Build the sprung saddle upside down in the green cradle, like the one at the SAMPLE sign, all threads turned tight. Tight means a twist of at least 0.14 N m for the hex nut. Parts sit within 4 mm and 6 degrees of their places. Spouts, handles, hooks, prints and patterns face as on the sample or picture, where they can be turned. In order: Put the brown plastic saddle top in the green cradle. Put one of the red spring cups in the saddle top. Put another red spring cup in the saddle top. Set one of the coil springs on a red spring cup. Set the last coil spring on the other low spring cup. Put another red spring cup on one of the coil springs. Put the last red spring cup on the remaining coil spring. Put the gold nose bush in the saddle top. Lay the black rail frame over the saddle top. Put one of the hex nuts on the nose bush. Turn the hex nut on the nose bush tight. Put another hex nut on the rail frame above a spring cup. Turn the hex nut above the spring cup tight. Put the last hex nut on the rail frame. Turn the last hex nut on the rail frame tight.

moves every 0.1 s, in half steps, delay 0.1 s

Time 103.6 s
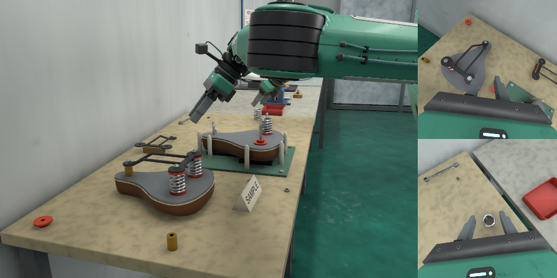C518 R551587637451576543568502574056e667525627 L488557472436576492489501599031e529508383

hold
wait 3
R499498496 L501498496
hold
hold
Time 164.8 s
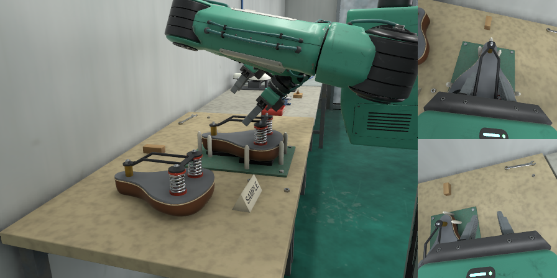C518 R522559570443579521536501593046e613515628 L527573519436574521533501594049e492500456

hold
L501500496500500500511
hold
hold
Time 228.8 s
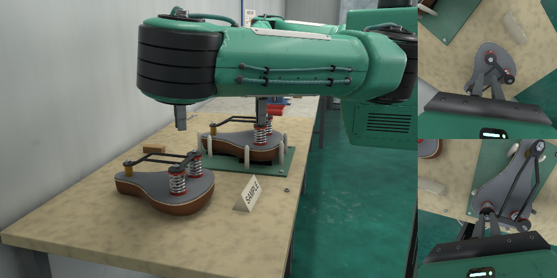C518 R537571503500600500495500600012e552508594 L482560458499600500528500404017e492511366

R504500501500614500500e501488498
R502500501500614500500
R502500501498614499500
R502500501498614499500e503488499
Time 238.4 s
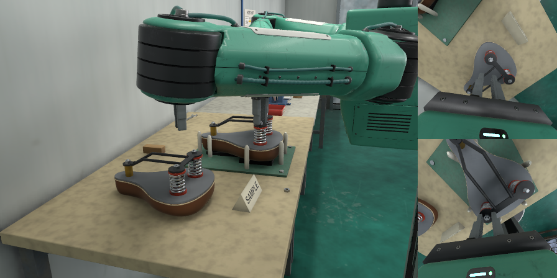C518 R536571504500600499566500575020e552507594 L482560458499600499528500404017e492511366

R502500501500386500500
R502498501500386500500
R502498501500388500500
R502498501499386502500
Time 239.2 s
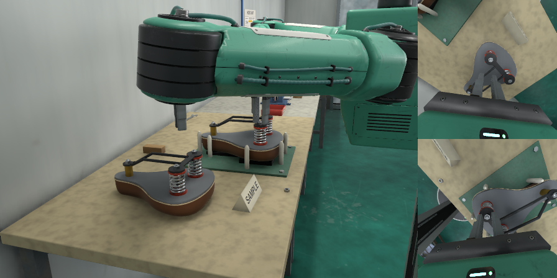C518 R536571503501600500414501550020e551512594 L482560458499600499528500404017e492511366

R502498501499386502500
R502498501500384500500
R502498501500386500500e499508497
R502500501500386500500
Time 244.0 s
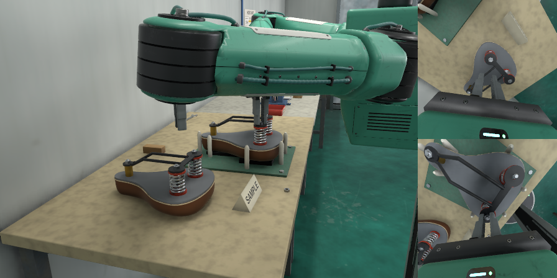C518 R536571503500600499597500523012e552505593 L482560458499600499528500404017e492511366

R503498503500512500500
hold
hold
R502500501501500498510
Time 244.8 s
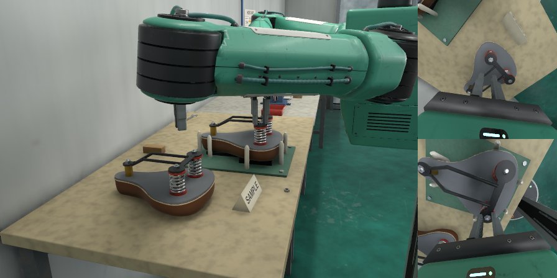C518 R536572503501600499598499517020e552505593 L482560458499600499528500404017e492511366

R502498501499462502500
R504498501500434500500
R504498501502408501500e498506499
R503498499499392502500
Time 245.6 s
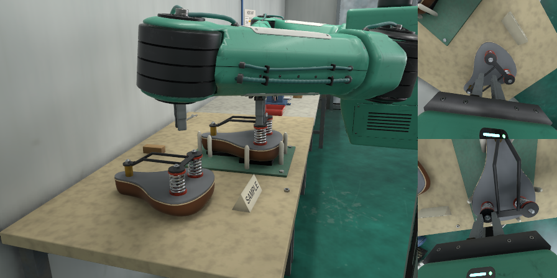C518 R536572503501600500511500599020e551509594 L482560458499600499528500404017e492510366

R502498501499388502500
R504498501499388502500
R504498501500386500500
R502498501500386500500
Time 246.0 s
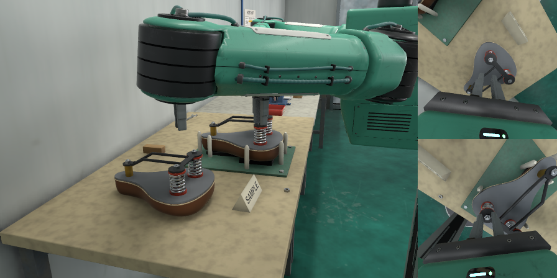C518 R536572503500600499434501575020e551511594 L482560458499600499528500404017e492511366

R502498501500386500500
R502500501499386502500e501510503
R502500501499386502500
R504498501500386500500
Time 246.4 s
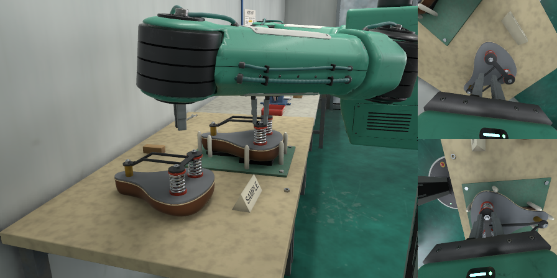C518 R536572503500600499400500501020e551513594 L482560458499600499528500404017e492510366

R504498501500388500500
R502498501500386500500
R502500501500388500500e500506500
R502498501499386502500
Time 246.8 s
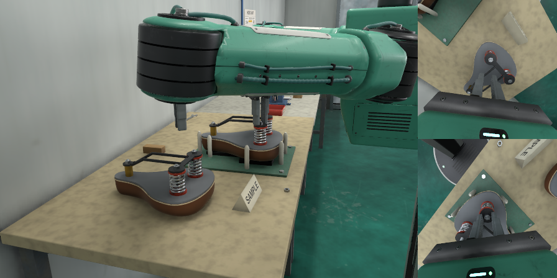C518 R536572503501600499432500427020e551515594 L482560458499600499528500404017e492511366

R503498499499386502500
R504498499500388500500
R504500501502386501500
R501498503501386503500e501502503
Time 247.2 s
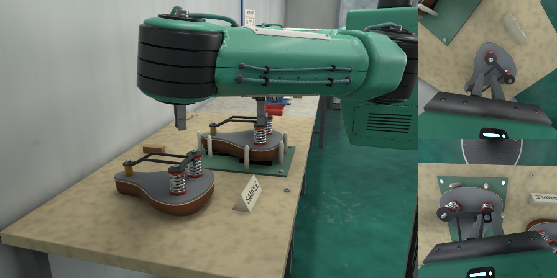C518 R536572503500600499508499400020e551517594 L482560458499600499528500404017e492511366

R502498501499386502500
R502498501500412500500
R502500501500456500500
R502500501500488500500
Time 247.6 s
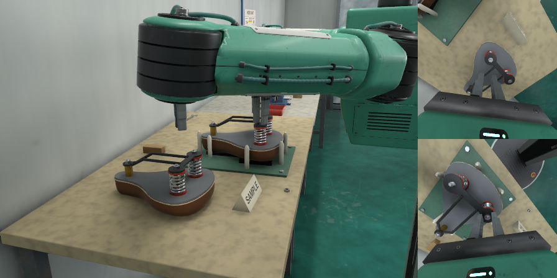C518 R536571503500600499564499423020e551518594 L482560458499600499528500404017e492510366

hold
hold
R502498501500500500480
hold
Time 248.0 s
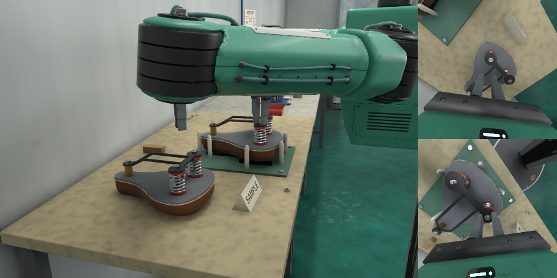C518 R536572503500600499565499424012e551518594 L482560458499600499528500404017e492510366

hold
hold
R502498501500512500500
R502498501500534500500
R504498501500562500500
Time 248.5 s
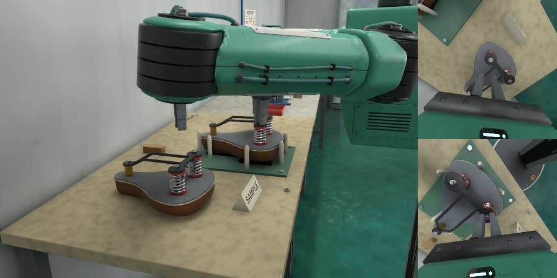C518 R536572503500600499560499420012e551518594 L482560458499600499528500404017e492510366

R504498501500590500500
R504498501500606500500e502488501
R504498501500610500500
R504498501500612500500
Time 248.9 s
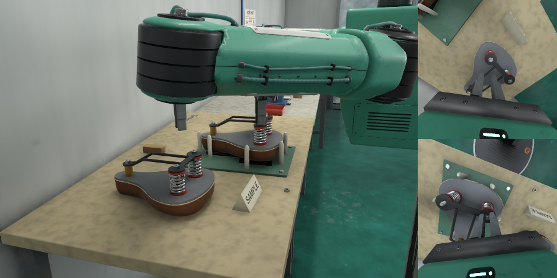C518 R536572503500600499507499400012e551516594 L482560458499600499528500404017e492511366

R504498501500612500500
R504498499500612500500e500492500
R504498499500614500500
R504498499498614499500
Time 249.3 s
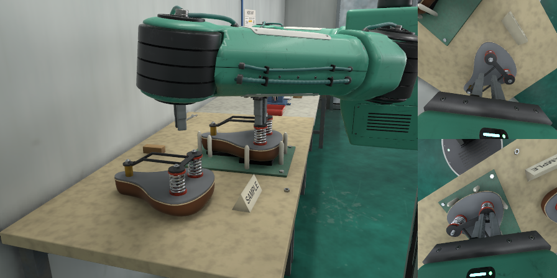C518 R536572503500600500425500434012e551514594 L482560458499600499528500404017e492511366

R504498499498614499500e503492503
R503498499498614499500
R503498499500612500500
R504498501500614500500
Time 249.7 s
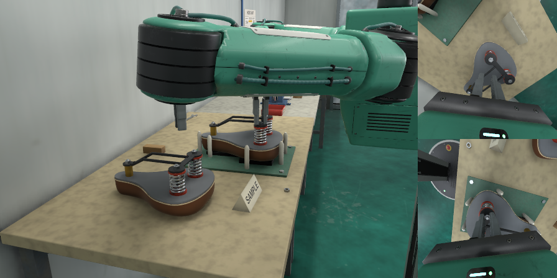C518 R536572503500600500401500511012e551513594 L482560458499600499528500404017e492511366

R504498501498614499500e504490501
R504498501498614499500
R504498501500612500500
R502498501500612500500
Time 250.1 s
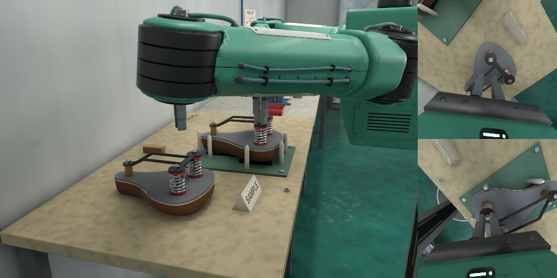C518 R536572503500600499440500580012e551511594 L482560458499600499528500404017e492511366

R504500501501614498500e501492503
R504500501500616500500
R504500501500614500500
R504500501498616499500e503490499
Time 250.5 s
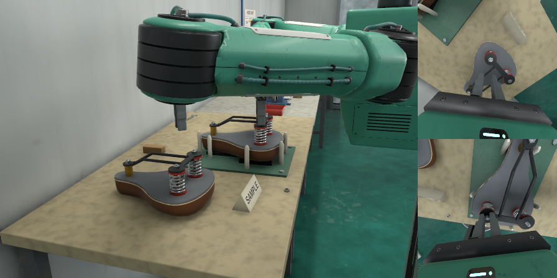C518 R536572503500600500508500600012e551509594 L482560458499600499528500404017e492511366

R504500501498616499500
R504500501500590500500
R504500501501548498500
hold
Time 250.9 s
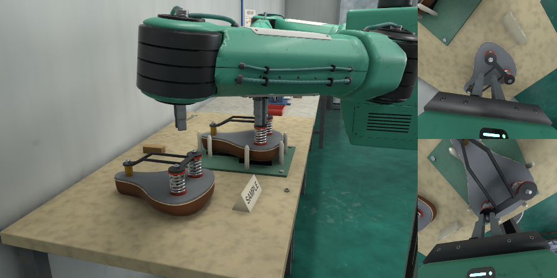C518 R537572503500600499577501564013e551507593 L482560458499600500528500404017e492511366

hold
R503498503500502500510
R503500503500502500507
hold
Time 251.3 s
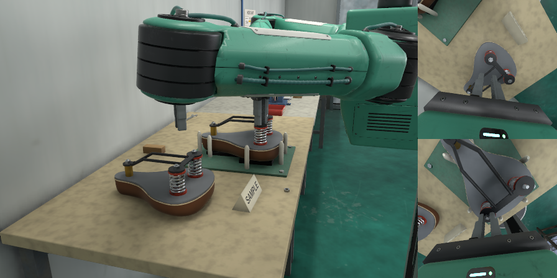C518 R537572503501600499578500562023e552507594 L482560458499600499528500404017e492511366

R502498501
hold
hold
hold
R503490499
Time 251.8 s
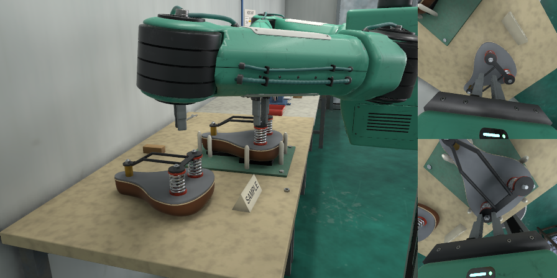C518 R537572503501600499579500562020e552507594 L482560458499600499528500404017e492511366

R504480495500498500500
R508476482500494500500
R512480464500488500500
R516498440499484502500
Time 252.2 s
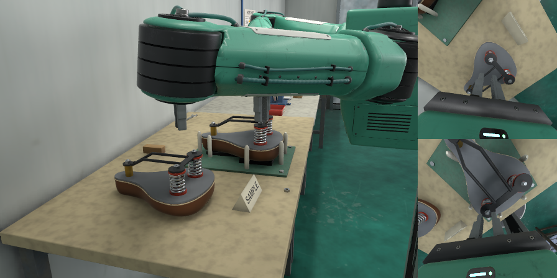C518 R538568499501600499576500565020e549505590 L482560458499600499528500404017e492511366

R519520422499480502500
R521542416500478500500
R522554419500478500500
R522560419500478500500
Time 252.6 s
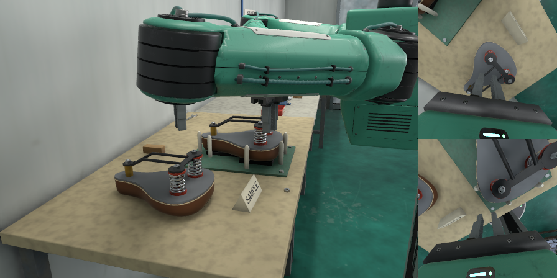C518 R541574485501600500566500575020e541507578 L482560458499600499528500404017e492511366

R522562421500478500500
R521562423499478502500
R522562425497478501500e471534421
R519560437498482499500e479536428
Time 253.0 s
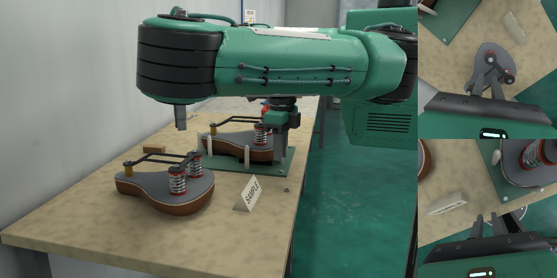C518 R546589466501600500551500586020e530517554 L482560458499600499528500404017e492510366

R513552454500488500500
R509538473499492502500
R506520489
hold
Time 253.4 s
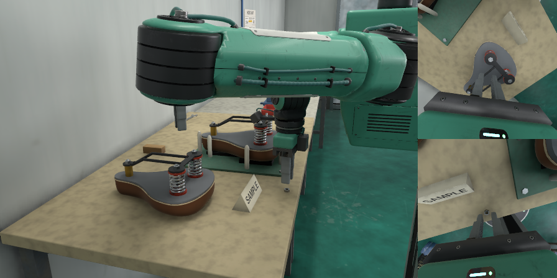C518 R547598459500600500546500589020e528522546 L482560458499600500528500404017e492511366

hold
hold
R502506501500500500510
R502514501
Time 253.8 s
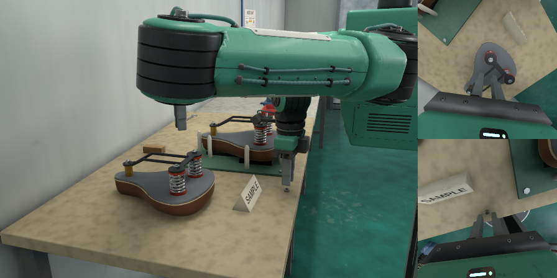C518 R547599459500600500546500589024e528522546 L482560458499600499528500404017e492511366

R502520501
R501522503500502500500
R502518501
R502510501
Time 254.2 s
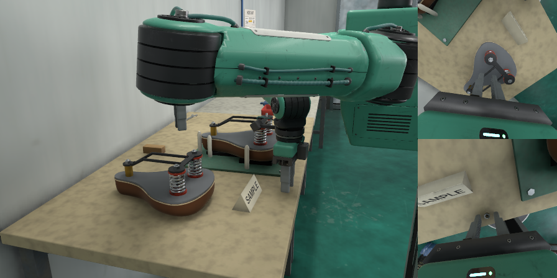C518 R547603459500600500547500589030e528525545 L482560458499600499528500404017e492511366

hold
hold
hold
R502498501500500500470
hold
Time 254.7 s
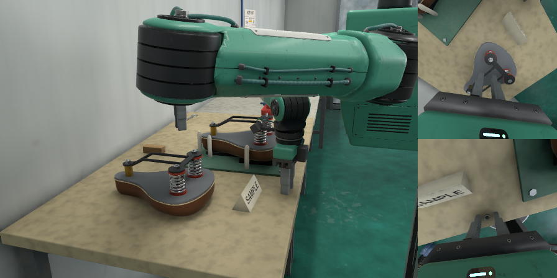C518 R547604459500600500547500589030e528526545 L482560458499600499528500404017e492511366

hold
hold
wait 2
R501488503
R503476505500498500500
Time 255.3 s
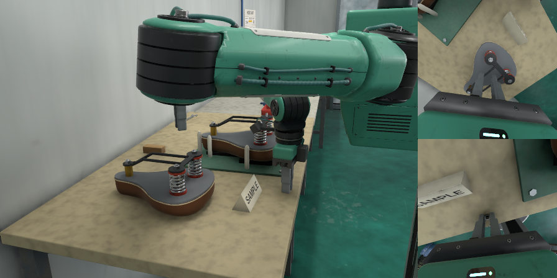C518 R547603459500600500547500589012e528525546 L482560458499600499528500404017e492511366

R503460518500490500500
R500446532500484500500
R500438552500476500500
R500438565500468500500
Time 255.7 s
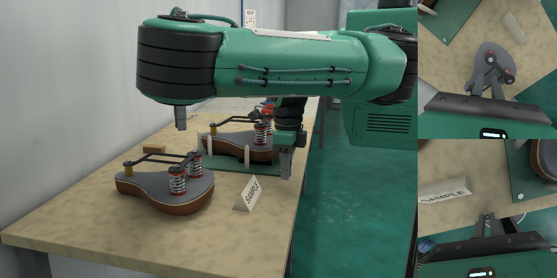C518 R547593465501600500536500593012e530518553 L482560458499600500528500404017e492511366

R499438573500462500500
R500438576500462500500
R500438578500462500500
R500440576500462500500
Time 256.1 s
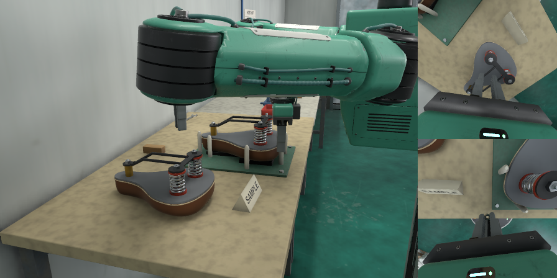C518 R546581479500600499513501599012e534512567 L482560458499600500528500404017e492511366

R498442575502462501500
R498446577502462501500
R500458578500462500500
R500470578500462500500e563490577
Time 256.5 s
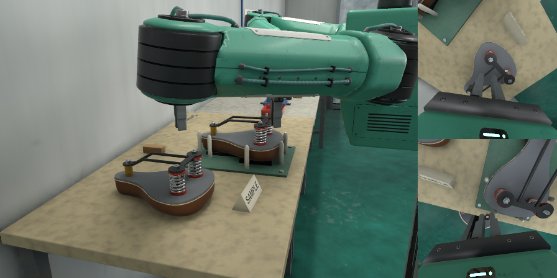C518 R546569497500600499481501598012e548505589 L482560458499600500528500404017e492511366

R500480578502462501500
R500486576502462501500
R500490576501462498500
R500490576501462498500
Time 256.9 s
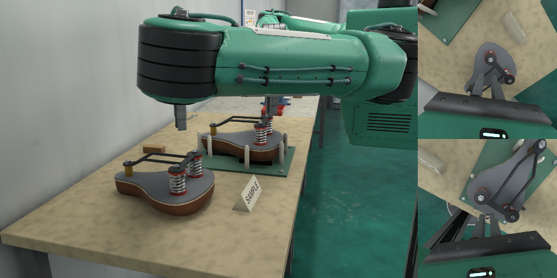C518 R545566513500600499455501589012e562505603 L482560458499600500528500404017e492511366

R500492571502464501500
R501496561501470503500
R501506542500478500500
R502512526500486500500
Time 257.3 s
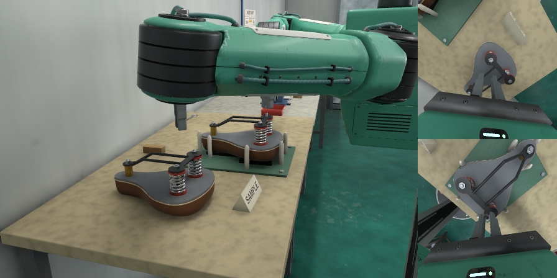C518 R545565526500600499436501577012e574508613 L482560458499600499528500404017e492511366

R501514511
R501510503500496500500
R503504499500478500500
R503500499500456500500e498502499
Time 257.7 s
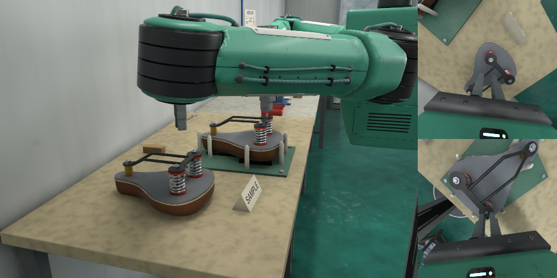C518 R544568527500600499429501571012e575510614 L482560458499600499528500404017e492511366

R503498499500428500500
R500498500500404500500
R500500500500392500500e498508499
R503500499500390500500
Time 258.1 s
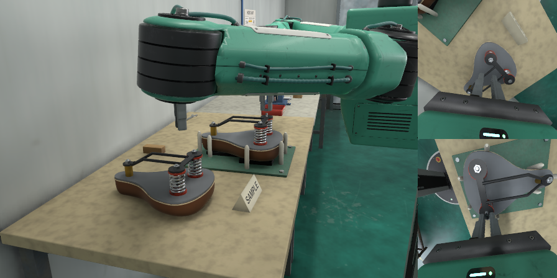C518 R544568527501600499403501525012e575511614 L482560458499600499528500404017e492510366

R503498499499388502500
R503498499500390500500
R502498501500390500500e498510499
R502500501500390500500
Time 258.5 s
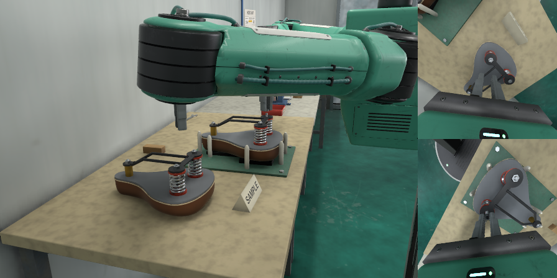C518 R544567527501600499422500438012e574513614 L482560458499600499528500404017e492511366

R502500501500392500500
R503498499500390500500e498506499
R501498498500390500500
R503498499500390500500
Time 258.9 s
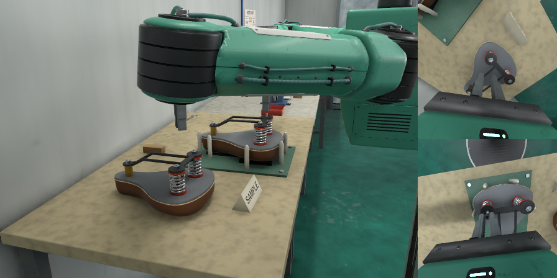C518 R544568527501600499490500400012e574515614 L482560458499600499528500404017e492511366

R503498499500390500500
R502500501500388500500e498510499
R502500501499390502500
R503498499499398502500
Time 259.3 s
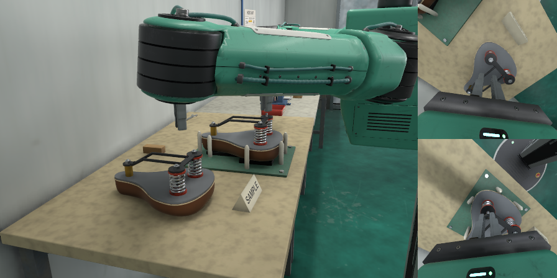C518 R544568527500600499565499424012e574517614 L482560458499600499528500404017e492510366

R504498499500434500500
hold
R502500501500496500500
hold
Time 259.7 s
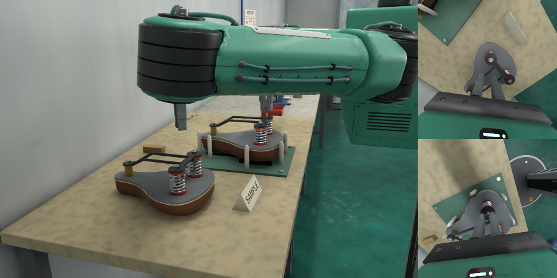C518 R544568527501600499584499446012e574518614 L482560458499600499528500404017e492510366

hold
R503500499
R503502499
R503504499
R503508499
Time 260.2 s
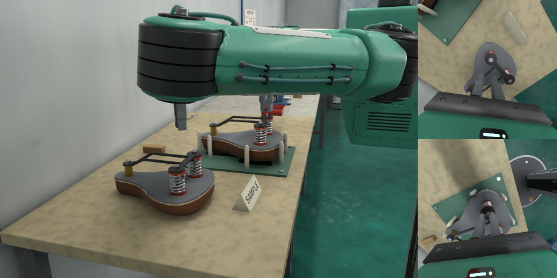C518 R544568527500600499584499446012e574519614 L482560458499600499528500404017e492510366

R503510499
R503510499e499500497
R503508499
R502504501
